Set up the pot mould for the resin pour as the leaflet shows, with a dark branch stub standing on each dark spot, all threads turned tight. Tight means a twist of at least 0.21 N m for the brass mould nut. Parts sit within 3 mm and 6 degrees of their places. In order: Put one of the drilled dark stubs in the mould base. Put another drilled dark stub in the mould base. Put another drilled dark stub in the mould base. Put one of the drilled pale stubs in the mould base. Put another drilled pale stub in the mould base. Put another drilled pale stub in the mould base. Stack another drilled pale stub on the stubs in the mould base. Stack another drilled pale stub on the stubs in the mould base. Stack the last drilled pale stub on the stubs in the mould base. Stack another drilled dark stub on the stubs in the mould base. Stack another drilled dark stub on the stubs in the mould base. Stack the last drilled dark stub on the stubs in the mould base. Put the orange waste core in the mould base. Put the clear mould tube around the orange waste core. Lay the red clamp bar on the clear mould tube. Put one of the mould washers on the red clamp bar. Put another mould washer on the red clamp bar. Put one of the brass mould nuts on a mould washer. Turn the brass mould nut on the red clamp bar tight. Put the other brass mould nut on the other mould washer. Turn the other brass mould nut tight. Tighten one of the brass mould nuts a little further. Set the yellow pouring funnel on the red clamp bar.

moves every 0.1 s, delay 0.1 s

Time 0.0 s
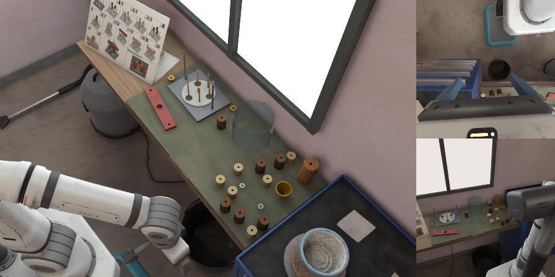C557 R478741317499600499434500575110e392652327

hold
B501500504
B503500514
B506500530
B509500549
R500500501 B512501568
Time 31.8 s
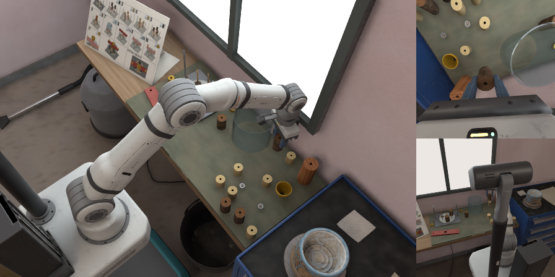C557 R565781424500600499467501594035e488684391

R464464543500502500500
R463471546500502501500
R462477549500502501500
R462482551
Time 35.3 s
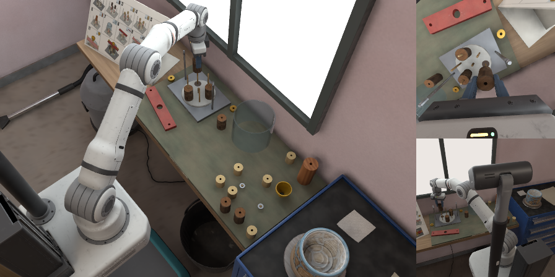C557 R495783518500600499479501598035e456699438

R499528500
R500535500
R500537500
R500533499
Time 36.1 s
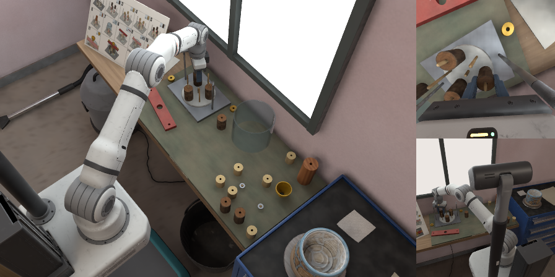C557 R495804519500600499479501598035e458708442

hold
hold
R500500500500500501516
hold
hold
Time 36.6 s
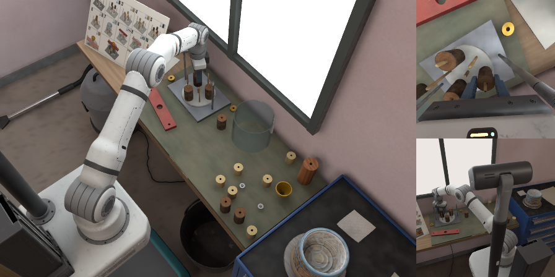C557 R495804519499600499479501598042e459708442

hold
R499494499
R500483499
R501468499
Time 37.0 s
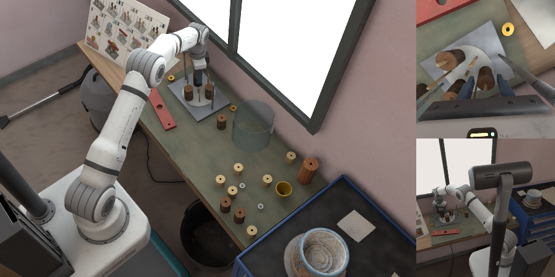C557 R495803519499600499479501598051e459708442

R504453497
R510445490
R520444479
R528451467
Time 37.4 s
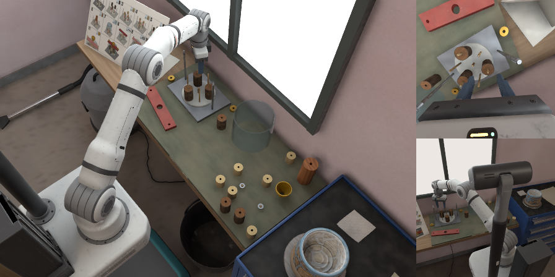C557 R497785516499600499479501598051e458700438

R532459458500501500500
R534469451500502500500
R535477447
R536485444499502500500
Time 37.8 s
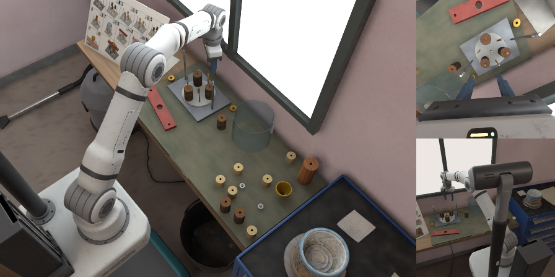C557 R510769499499600500481500598051e461687426

R535491443499502500500
R534497442499502500500
R534501441500502499500
R533505441500502499500
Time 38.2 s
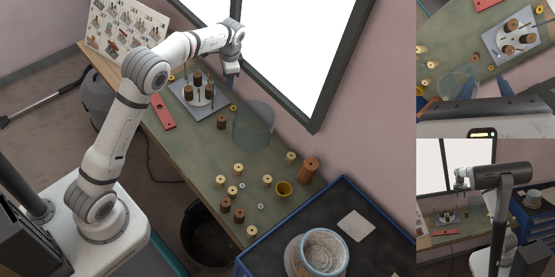C557 R522766479499600499483500598051e465679412

R532508441500502500500
R531512441499502500500
R531515441499502500500
R530518442499502500500
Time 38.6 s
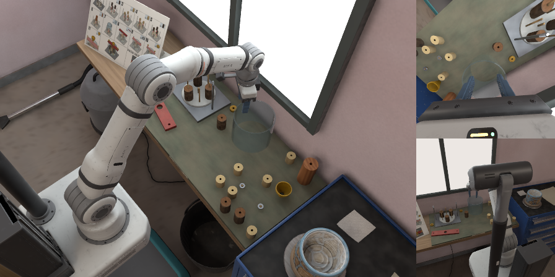C557 R536770452499600500486500599051e469674401

R528521443500502500500
R527525443500502500500
R525528444500502499500
R524532446499502499500
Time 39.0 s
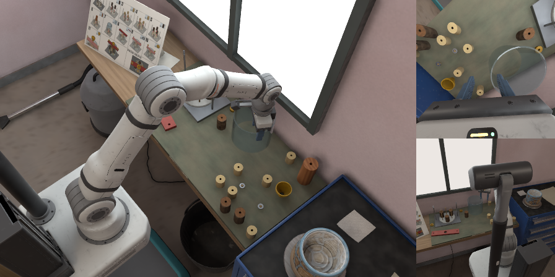C557 R547779429499600500488500599051e476674392

R522536448499502499500
R518537454
R513536462500501500500
R507530473500501500500
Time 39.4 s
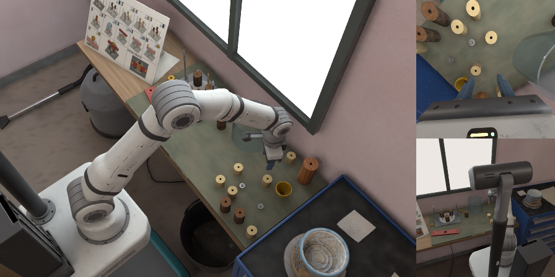C557 R554792411499600500490500600051e484679385

R504522483
R502513491
hold
hold
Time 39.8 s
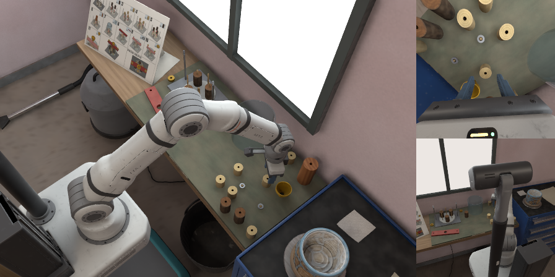C557 R556802403499600500491500600051e490682382

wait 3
R500500500
hold
hold
R500512500
R500525501
R499531500
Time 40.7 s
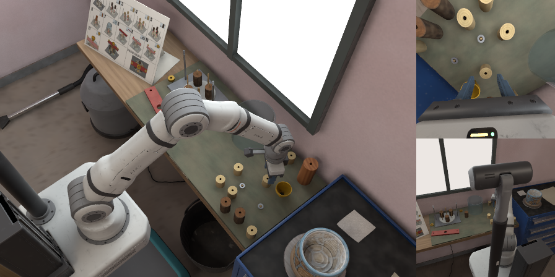C557 R556803403499600500491500600051e490683383

R500526500
R499516499
R500509500
hold
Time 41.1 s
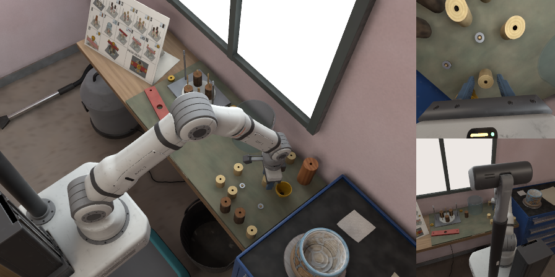C557 R556813403499600500491500600051e495689384

hold
hold
R500500500500501500494
hold
hold
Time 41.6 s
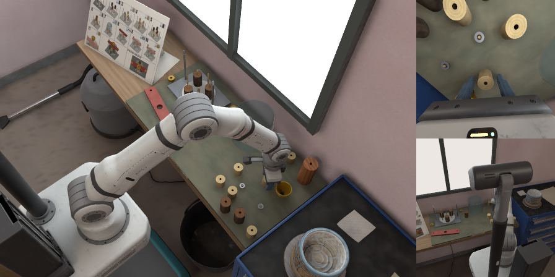C557 R556814403499600500492500600051e495689384

R500500500500500500494
hold
R500500500500500500494
hold
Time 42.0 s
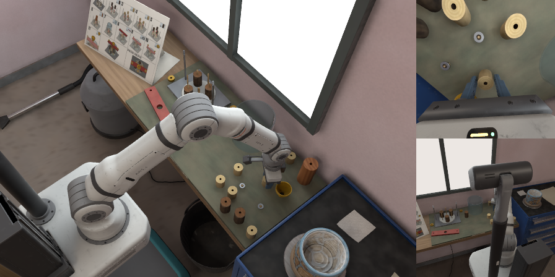C557 R556814403499600500492500600039e495689384

R500499500500499500494
hold
R500499500500500500494
R499494500
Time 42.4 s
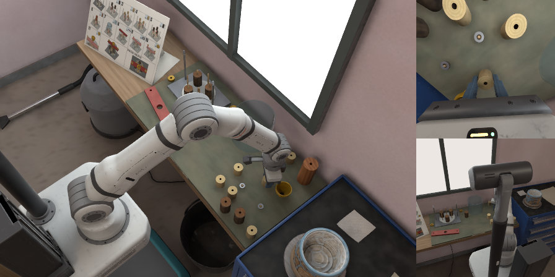C557 R556814403499600500491500600033e495689384

R499484501
R491473507
R479465516500499500500
R466464526500498500500
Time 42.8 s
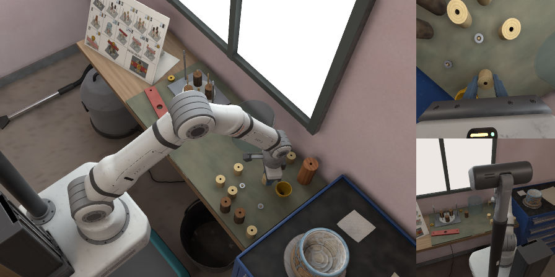C557 R555809404499600500492500600033e492686384

R458467534500498500500
R454473540500498500500
R454477544500498501500
R455480547500498501500
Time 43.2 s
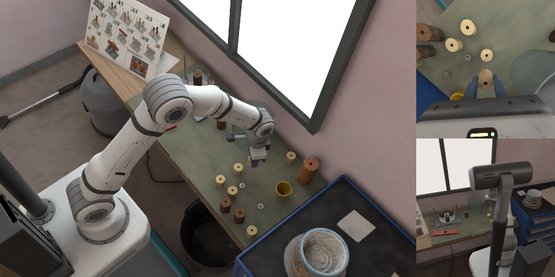C557 R540796417500600499489501599033e478675388

R457482549500498501500
R458485551500497500500
R460487553
R463489555500498501500
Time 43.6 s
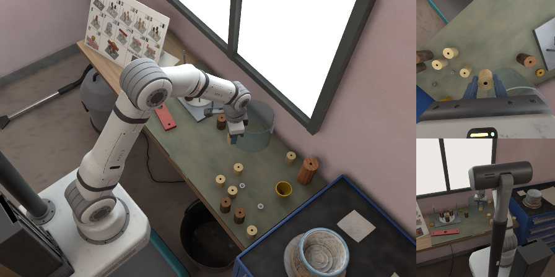C557 R523788436500600499486501599033e466670395

R466489557501498501500
R468491559501498501500
R469493560501498500500
R472495561500498500500
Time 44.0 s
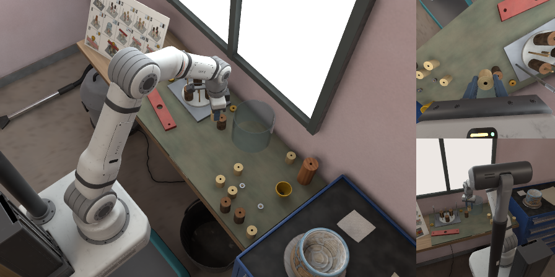C557 R511785455500600499484501599033e459670404

R476496562500497500500
R480498557
R484500550501498500500
R489502537
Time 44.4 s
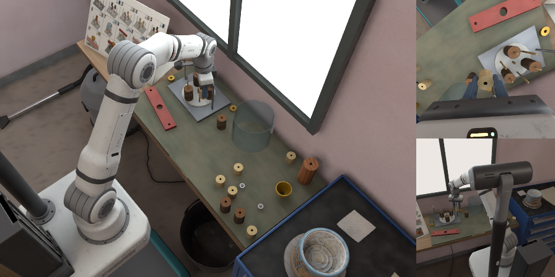C557 R500783483500600498480502598033e456677416

R493505523
R497505511
R499503504
hold
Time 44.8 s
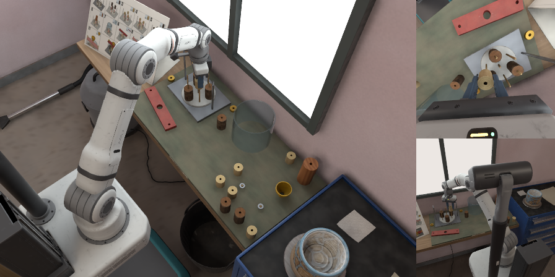C557 R496784494500600499479501598033e456682423

hold
hold
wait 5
R500504500500499500500
R500509500
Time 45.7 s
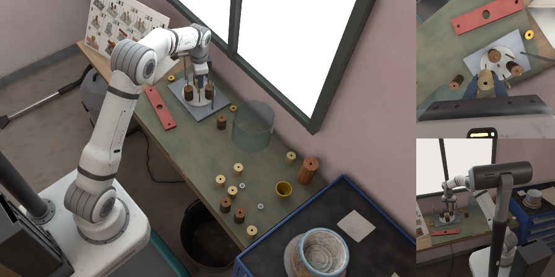C557 R496784494500600499479501598033e456682423

R500512500
R500512500
R500518500
R500526500
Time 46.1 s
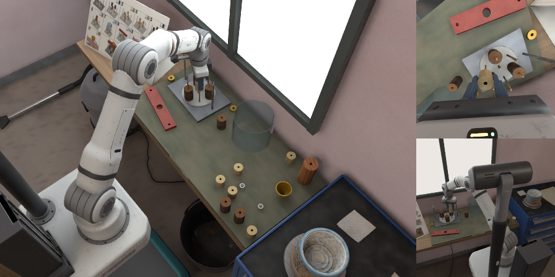C557 R496788494500600499478501598033e457684425

R500535500
R500537500
R500533500
R500524500
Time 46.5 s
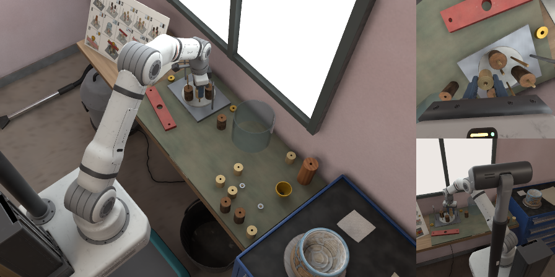C557 R497799494500600499478501598033e459689429

R500515500
R500508500
hold
hold
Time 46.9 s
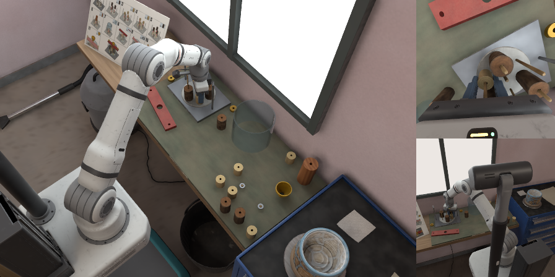C557 R497808494500600499478501598033e460693431

hold
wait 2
R500500499500500501519
hold
R500500500500500500500
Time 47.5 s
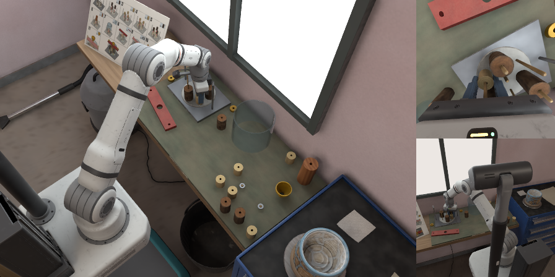C557 R497809494499600499478501598035e460693431

hold
hold
hold
R500494499
R500484499
